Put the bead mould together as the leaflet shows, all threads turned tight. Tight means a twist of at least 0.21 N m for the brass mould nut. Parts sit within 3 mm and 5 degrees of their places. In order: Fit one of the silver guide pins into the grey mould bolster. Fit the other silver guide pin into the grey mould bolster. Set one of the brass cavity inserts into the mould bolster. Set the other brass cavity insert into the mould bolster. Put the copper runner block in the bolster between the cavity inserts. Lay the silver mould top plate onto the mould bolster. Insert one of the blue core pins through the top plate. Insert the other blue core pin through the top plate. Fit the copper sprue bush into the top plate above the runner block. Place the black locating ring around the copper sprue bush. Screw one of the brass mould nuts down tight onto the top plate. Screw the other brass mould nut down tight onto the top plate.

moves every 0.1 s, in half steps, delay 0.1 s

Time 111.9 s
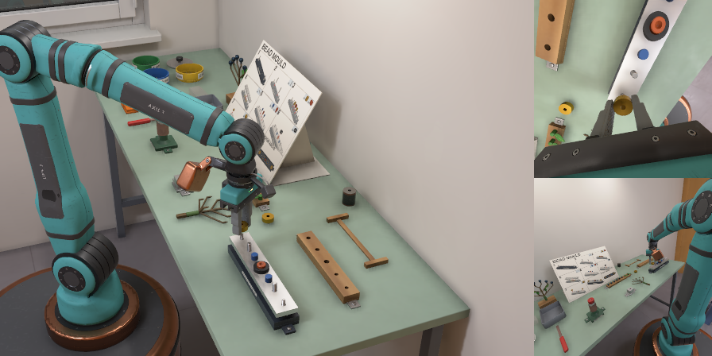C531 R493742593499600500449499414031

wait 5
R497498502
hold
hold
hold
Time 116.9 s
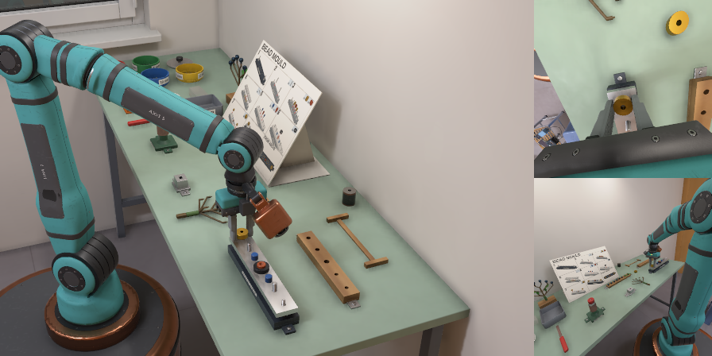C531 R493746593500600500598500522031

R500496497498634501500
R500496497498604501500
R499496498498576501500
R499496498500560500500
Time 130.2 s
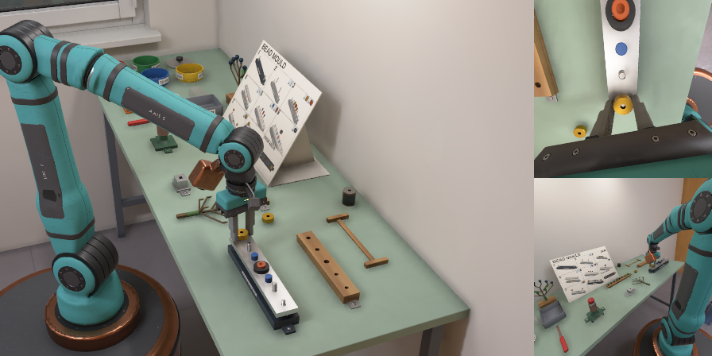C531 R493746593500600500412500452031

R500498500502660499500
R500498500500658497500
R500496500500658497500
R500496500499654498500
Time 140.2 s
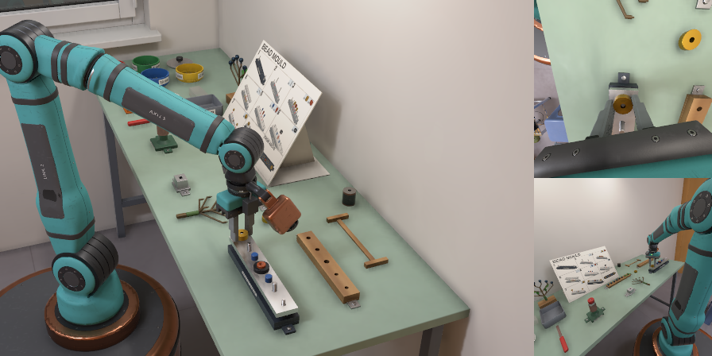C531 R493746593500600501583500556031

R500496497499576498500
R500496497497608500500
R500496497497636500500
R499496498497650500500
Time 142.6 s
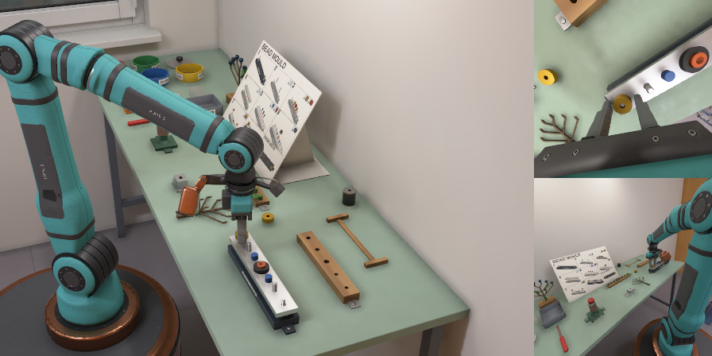C531 R493746593500600500520500402039

R498498501500358500500
R498498501499358498500
R498498501499358498500
R497498500499356498500
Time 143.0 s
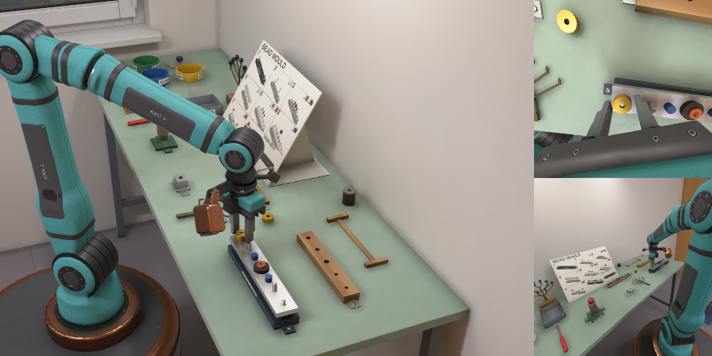C531 R493746593500600500581500441039

R497498500500356500500
R497498500500356500500
R498496501500358500500
R498496501499358498500
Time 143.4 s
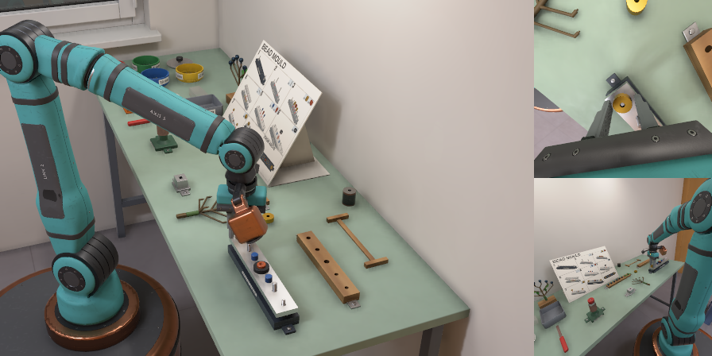C531 R493746593500600500599500513039

R498496501499358498500
R498498501499358498500
R497498500500356500500
R497498500500356500500
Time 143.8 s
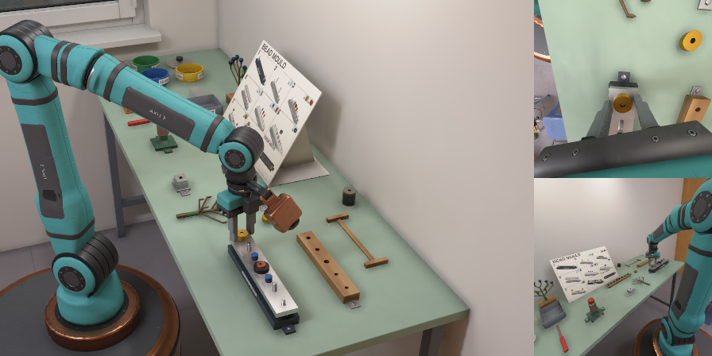C531 R493746593500600499564500577039

R497498500500356500500
R498498501500364500500
R498498501500400500500
R498498501500440500500
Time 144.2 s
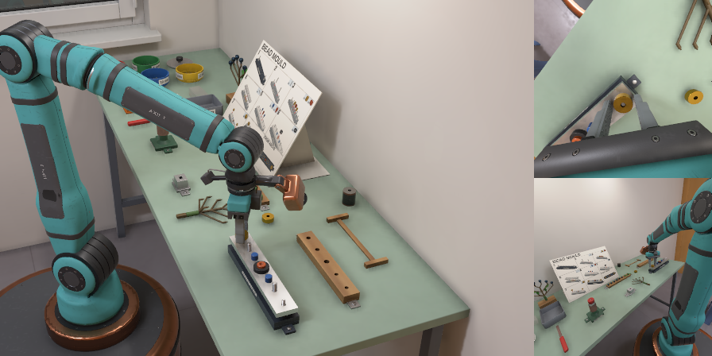C531 R493746593500600499498501600039

hold
hold
hold
hold
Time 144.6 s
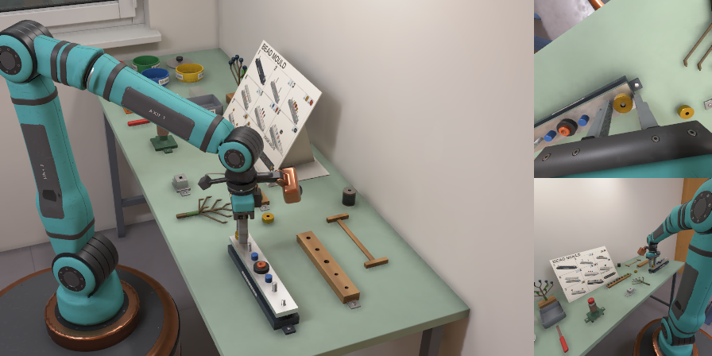C531 R493746593500600499487501599039

R499498498502544499490
R499498498502586499500
R499498498502624499500
R499498498500636500500
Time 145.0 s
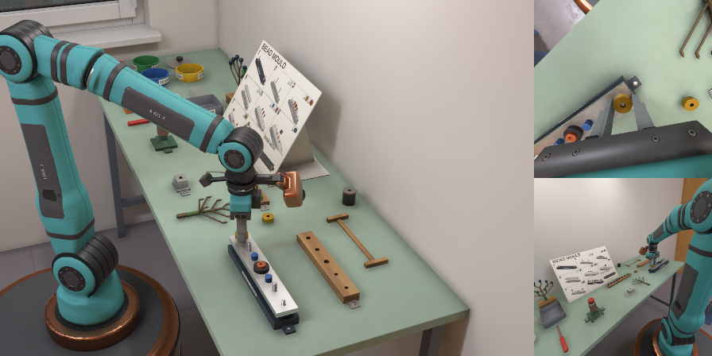C531 R493746593500600500518500598032

R499498498500618500496
R499498498500592500500
R499498498500568500500
R499498498500556500500
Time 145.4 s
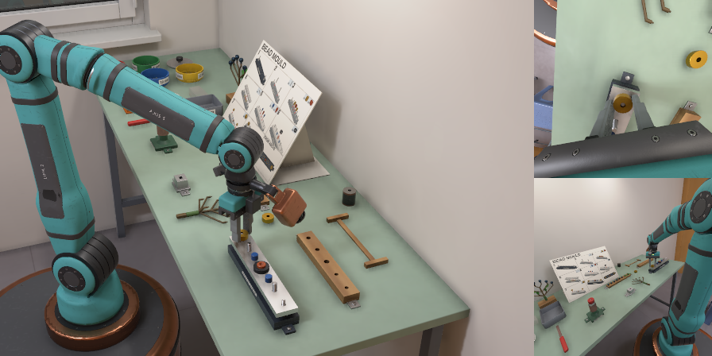C531 R493746593500600500567500574032

R500498500500552500500
R500498500500554500500
R500498500500578500500
R500498500499602498500
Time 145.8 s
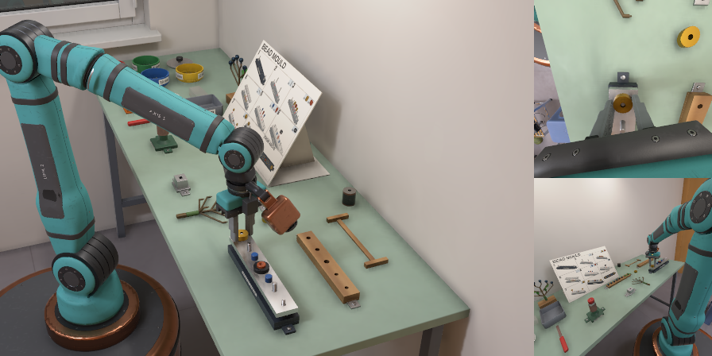C531 R493746593500600500585500552032

R499498498499602498500
R500498500499584498500
R500498500500556500500
R500498500500538500500
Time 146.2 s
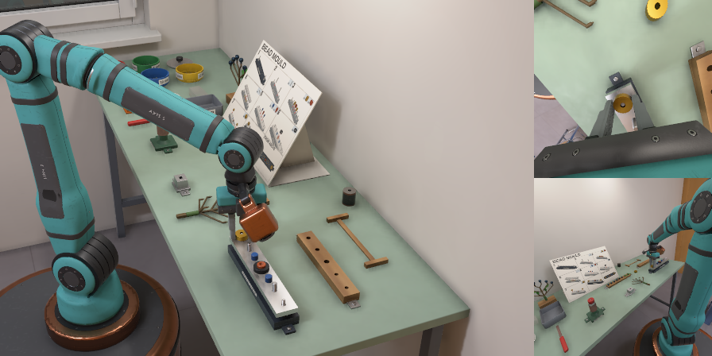C531 R493746593500600500600500508032

R500498500500526500500
R500498500500520500500
R500498500500518500500
R500498500500518500500
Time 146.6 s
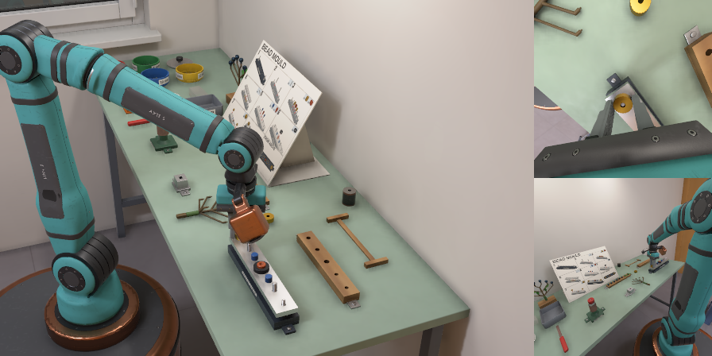C531 R493746593500600500600500495032

R500496500500528500500
R500496500500536500500
R500496500500544500500
R500496500500548500500
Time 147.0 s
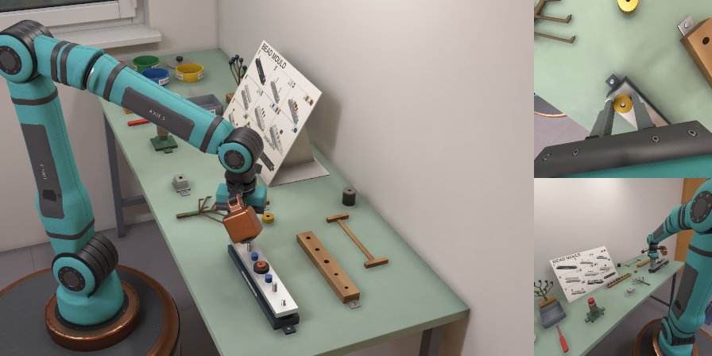C531 R493746593500600500598500480032

R500496500500550500500
R500496500500550500500
R500496500500550500500
R500496500500550500500
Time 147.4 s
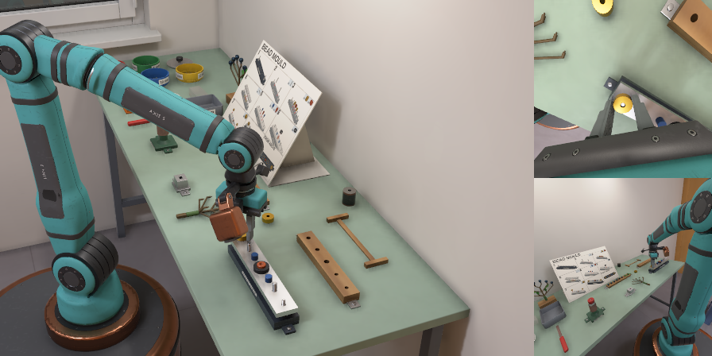C531 R493746593500600500590500456032

R498498501500498500500
hold
hold
hold
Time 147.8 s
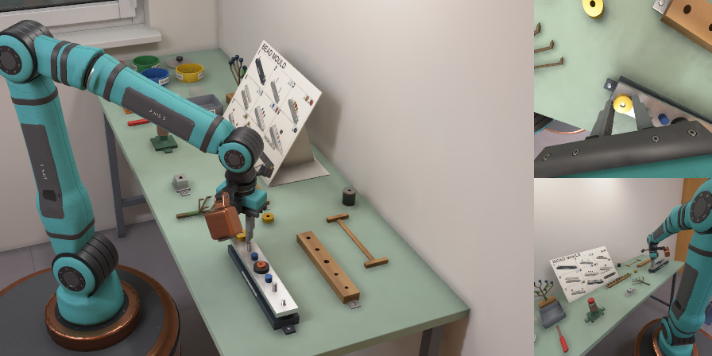C531 R493746593500600500589500455031

hold
R498498501500506500490
R498498501500514500500
R498498501500524500500
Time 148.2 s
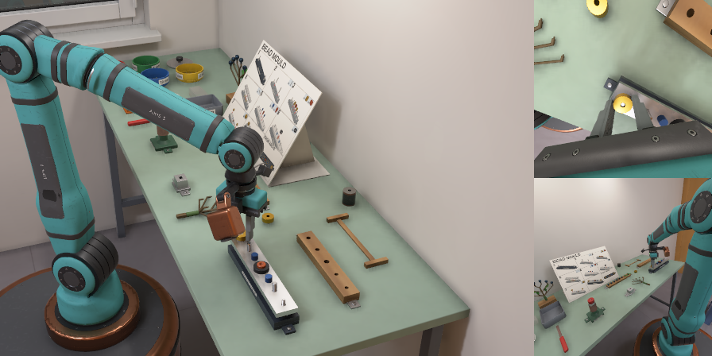C531 R493746593500600500589500454031

R497498500500532500500
R497498500500528500500
hold
hold
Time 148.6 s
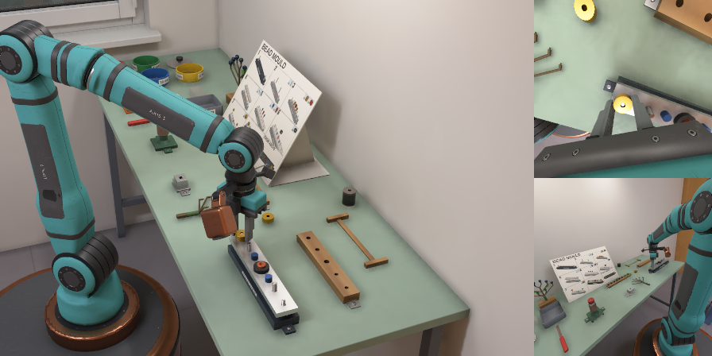C531 R493746593500600500582500443031

hold
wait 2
R498498501500504500500
R498498501500506500500
R498498501500510500500
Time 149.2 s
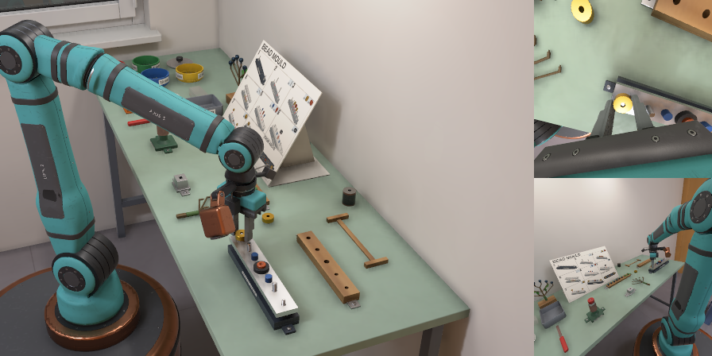C531 R493746593500600500581500441031

R498498501500512500500
hold
R498498501500508500500
hold
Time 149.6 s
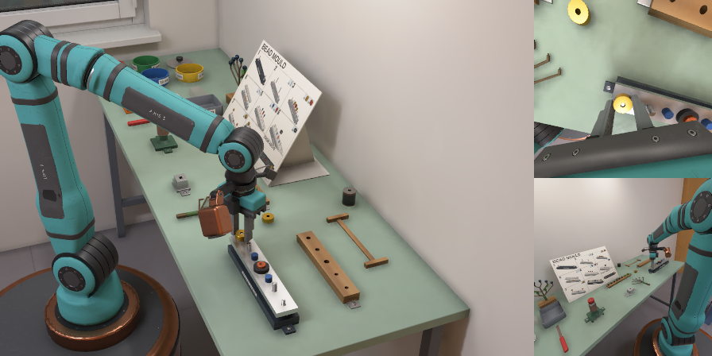C531 R493746593500600500578500438031

hold
hold
R497498500500502500512
hold
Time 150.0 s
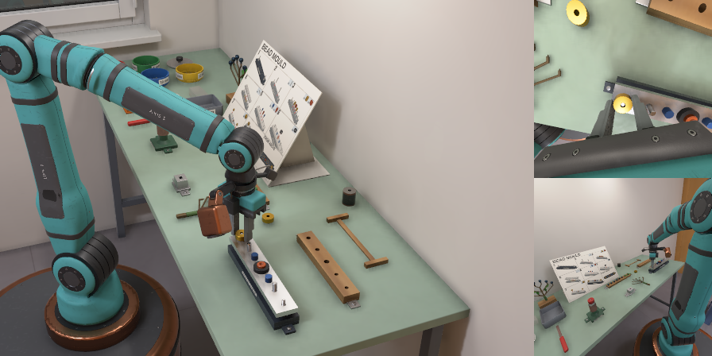C531 R493746593500600500578500437032

hold
hold
R498494501
R498474501500498500500
R501452507500490500500
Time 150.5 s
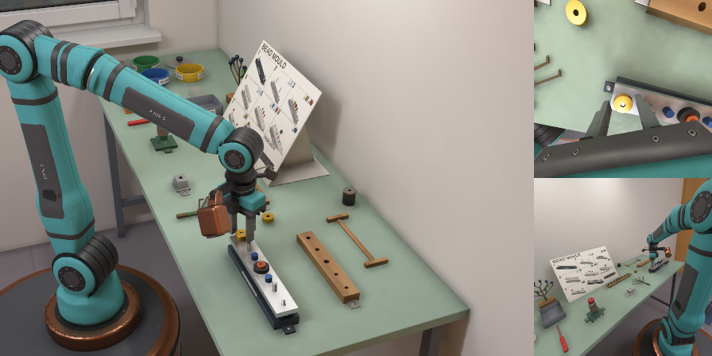C531 R493746593500600500577500436043

R511448530499464498500
R524460557500434497500
R534488583502406499500
R542510596500390500508
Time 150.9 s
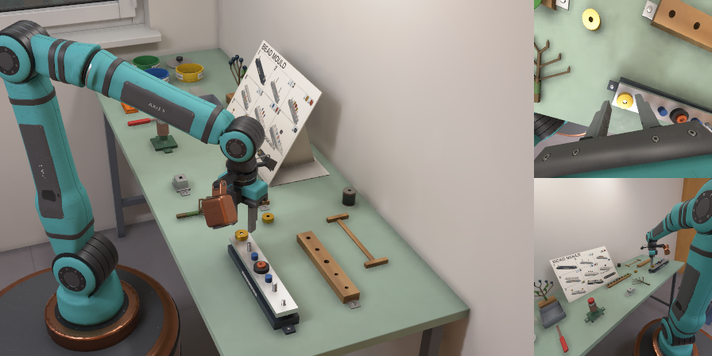C531 R495740597500600500588500453043

R546528604500384500500
R545536607500380500500
R545540607502382499500
R543540601502386499500
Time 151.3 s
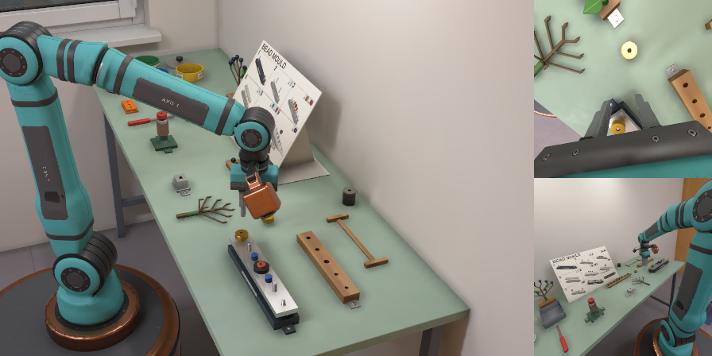C531 R502743613500600499599500511043

R538534587502402499500
R530528571502420499500
R519516546502448499500
hold
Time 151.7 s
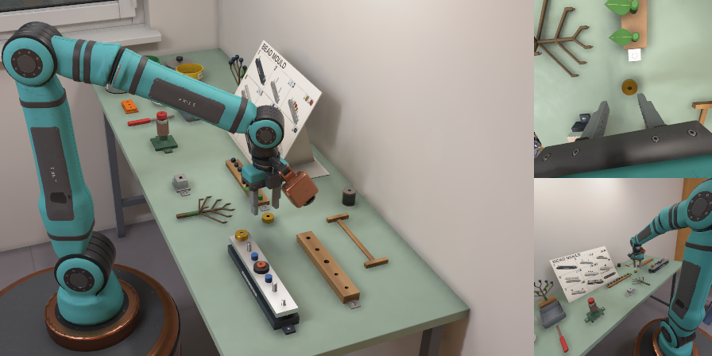C531 R508749626500600499581500558051

hold
hold
hold
hold
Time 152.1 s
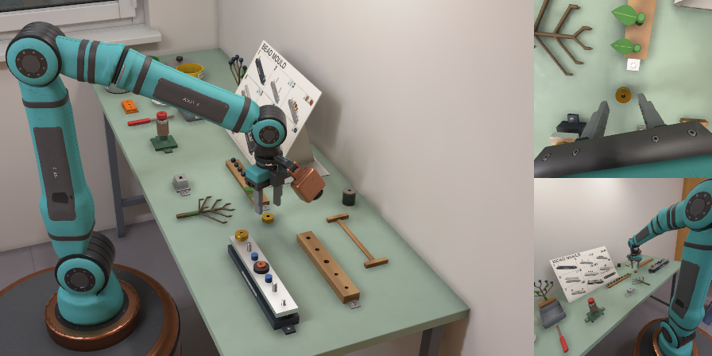C531 R508749628500600500576500565051

R498518501
R497536500
R498552501
R500552500
R497538500
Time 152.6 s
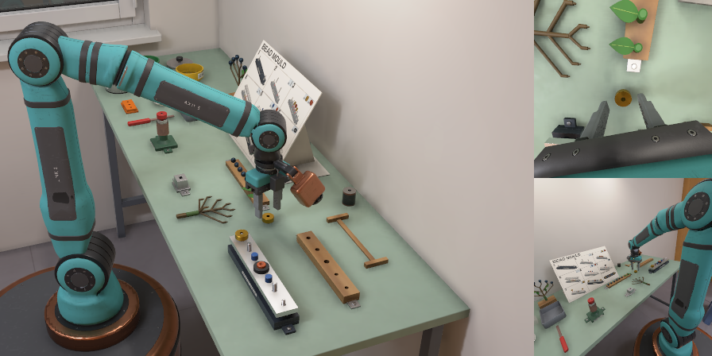C531 R508755628500600500576500565051

hold
R497508500
hold
hold
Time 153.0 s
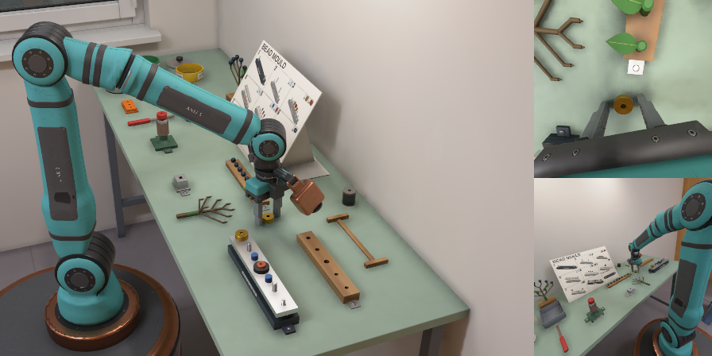C531 R508759628500600500576500565051

hold
R498498501500500500460
R498498501500500500460
R498498501500500500460
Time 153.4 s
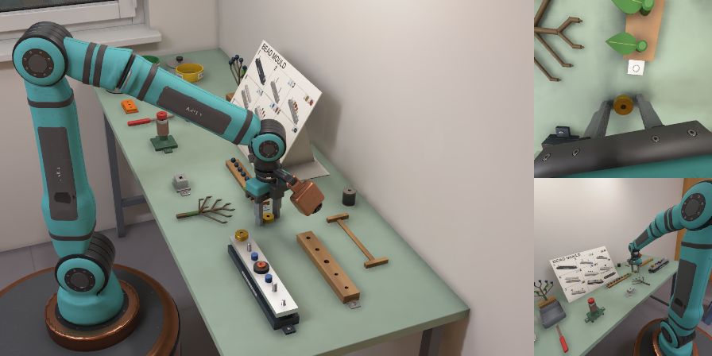C531 R508759628500600500576500565031

R499498498500500500490
R499494498500498500490
R499474488500490500490
R500452474500476500500
R501438443500446500500
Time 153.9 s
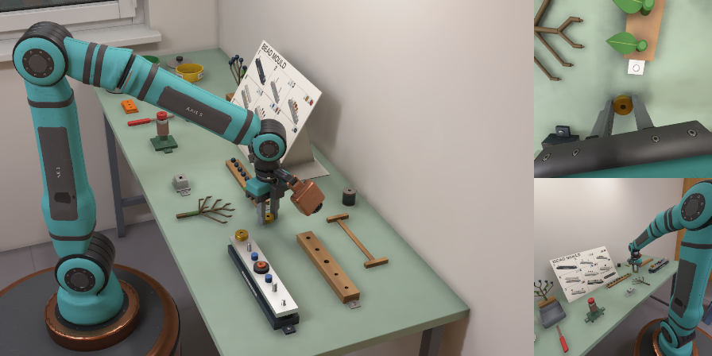C531 R508758627500600500575500566031

R506438414500416500500
R508450390500394500500
R509462379500382500500
R508470374499376498500
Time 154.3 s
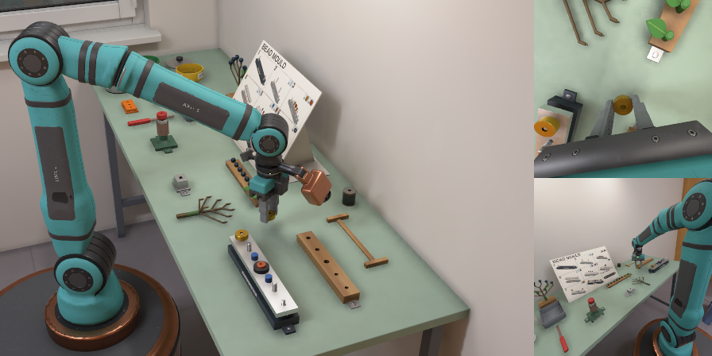C531 R510749615500600500542500591031

R509472371499374498500
R510472370499372498500
R511474367500370500500
R511474367498370501500
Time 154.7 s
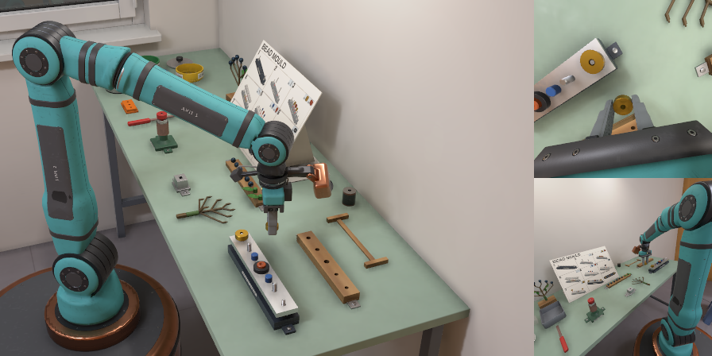C531 R511745596501600501477500597031

R509474369498370501500
R509472369497370500500
R509472369499370498500
R509472369499370498500
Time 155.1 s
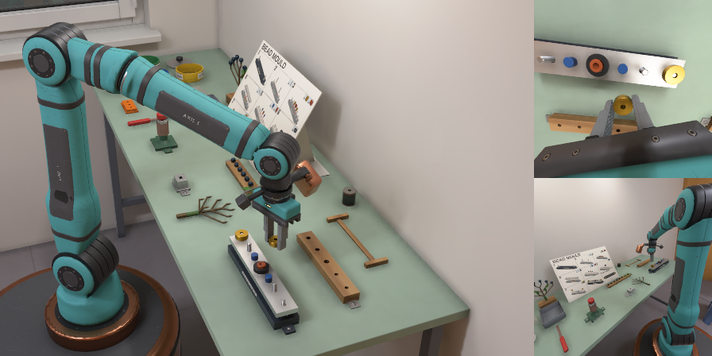C531 R513742576500600501421500561031

R509472369500370500500
R509474369498370501500
R510476370497370500500
R510484373497374500500
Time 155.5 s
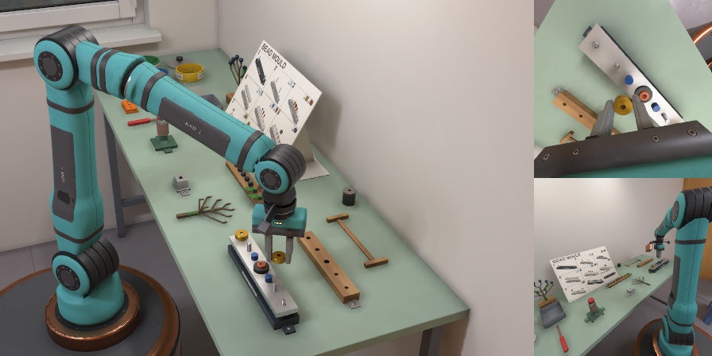C531 R515738555501600501400501498031

R509494381497382500500
R507518405497406500500
R505538435498434501500
R503536465
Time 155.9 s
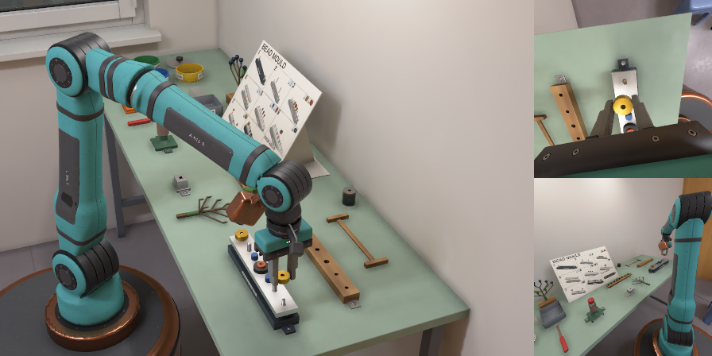C531 R516738538500600501418501443031

R499524486498482501500
hold
R498500501
hold
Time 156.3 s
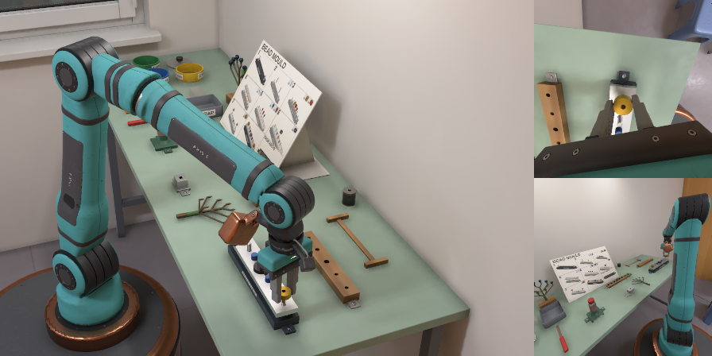C531 R516742535500600500425500434031

hold
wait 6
R497500502
R497504502
R497508502
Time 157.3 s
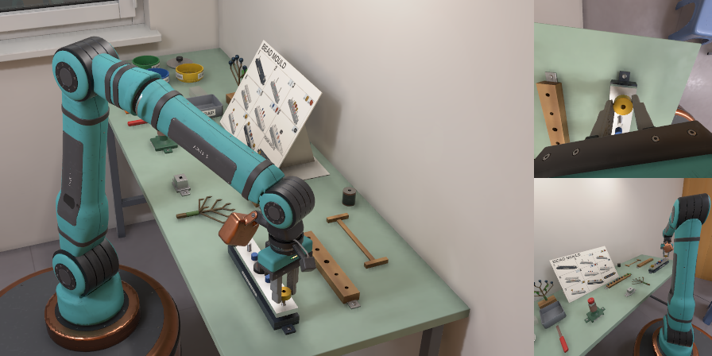C531 R516743535500600500425500433031

R498512501
R498512501
R498514501
R497512502
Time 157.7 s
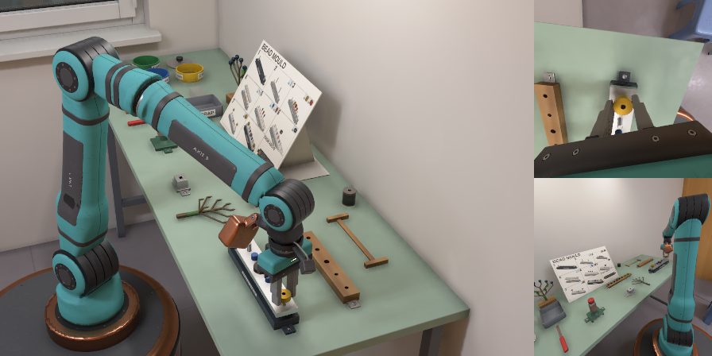C531 R517745535500600500425500433031

hold
hold
hold
R497498502500546500500
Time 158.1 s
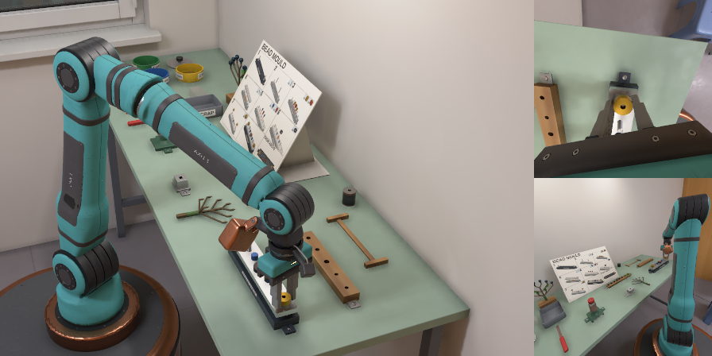C531 R517746535500600500425500433031

R497498502500594500500
R497498502500634500500
R497498502500648500500
R497498502500626500500
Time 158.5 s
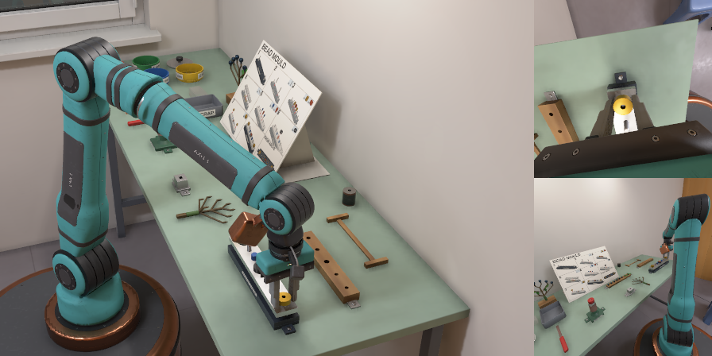C531 R516746535500600500404500472031

R498498501500598500500
R498498501500572500500
R498498501500560500500
R498498501500556500500
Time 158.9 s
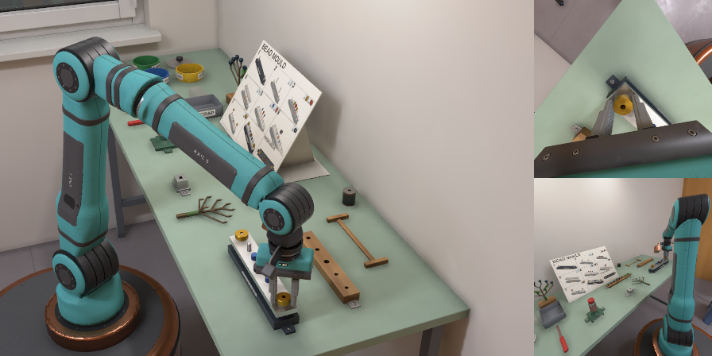C531 R516746535500600500403500524031

R498498501500558500500
R498498501500580500500
R498498501500610500500
R498498501500638500500
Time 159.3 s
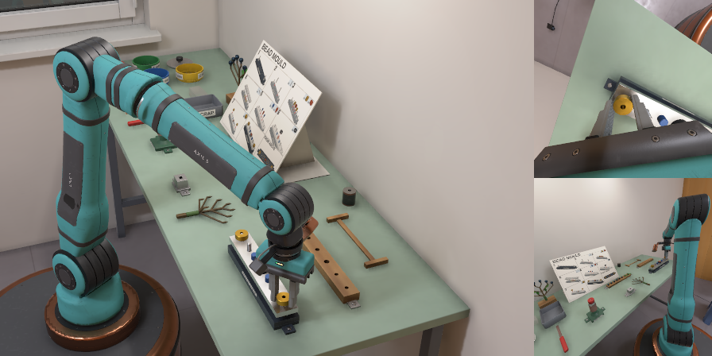C531 R516746535500600500417500556031

R498498501500652500500
R498498501500656500500
R498498501500658500500
R498498501500658500500
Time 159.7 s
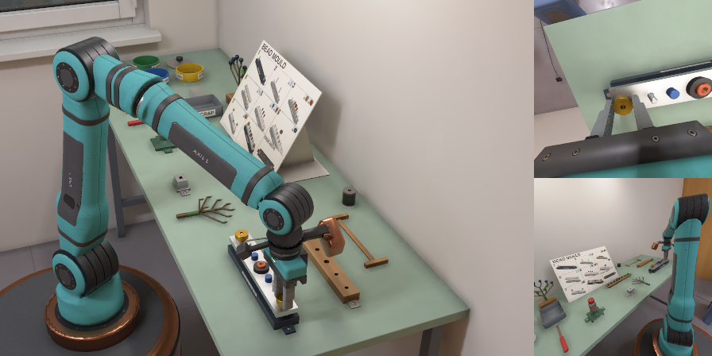C531 R516746535500600500480500598031

R498498501500656500500
R498498501500632500500
R498498501500602500500
R498498501500574500500
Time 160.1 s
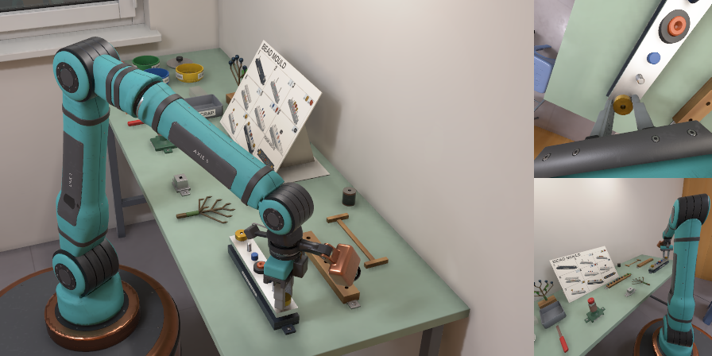C531 R516746535500600500554500584031

R498498501500560500500
R498498501500554500500
R498498501500554500500
R498498501500576500500
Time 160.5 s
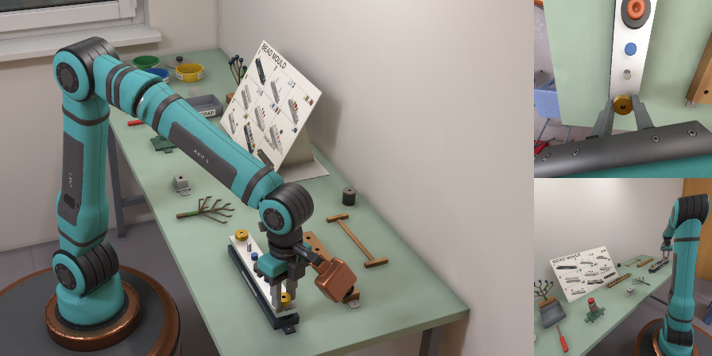C531 R516746535500600500579500562031

R498498501500608500500
R498498501500636500500
R498496501500648500500
R498496501500630500500
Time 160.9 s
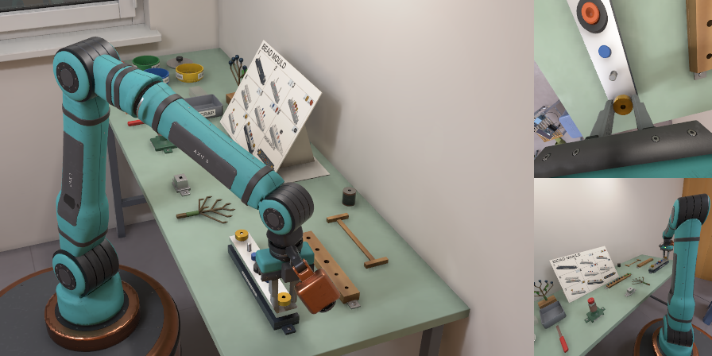C531 R516746535500600500599500512031

R498496501500602500500
R498496501500576500500
R498496501500560500500
R498496501500554500500
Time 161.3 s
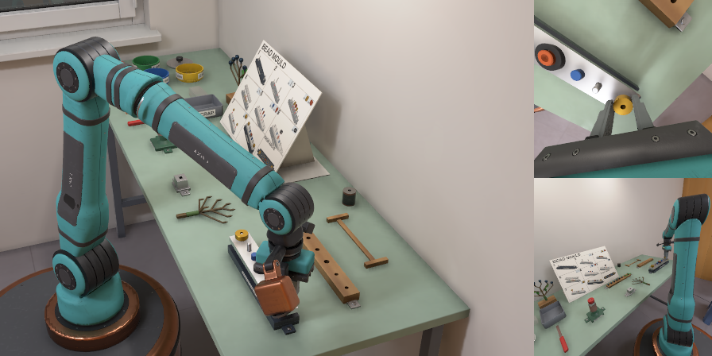C531 R517746535500600500591500458031

R498496501500554500500
R498496501500574500500
R498496501500604500500
R498496501500632500500
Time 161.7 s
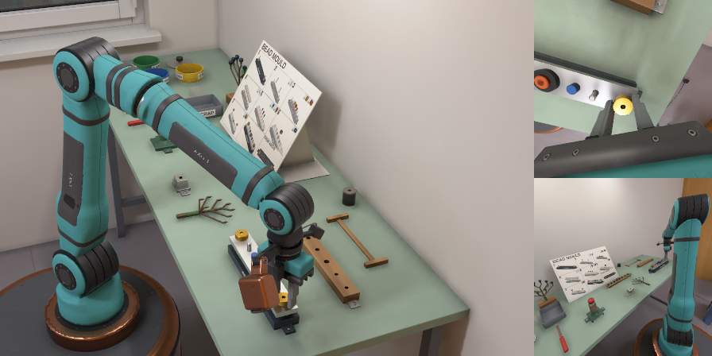C531 R517746535500600500572500431031

R498496501500650500500
R498496501500656500500
R498496501500658500500
R497496502500626500500
